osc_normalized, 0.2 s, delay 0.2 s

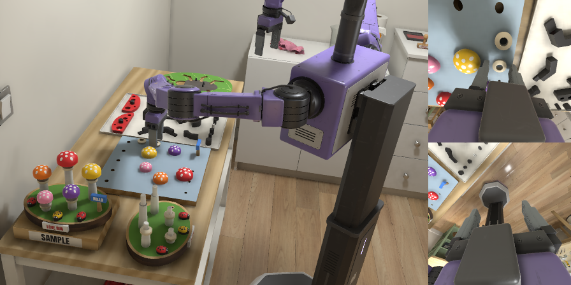R 397 -150 358, 0 0 -100, 0 -100 0, 94. L 588 217 44, 0 0 -100, 38 -92 0, 45. Camera -463 1342 983, 49 -70 -52, -79 -61 8

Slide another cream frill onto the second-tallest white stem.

[0.000, 0.000, 0.000, 0.000, 0.000, 0.000, -1.00, 0.000, 0.000, 0.000, 0.000, 0.000, 0.000, 0.05]
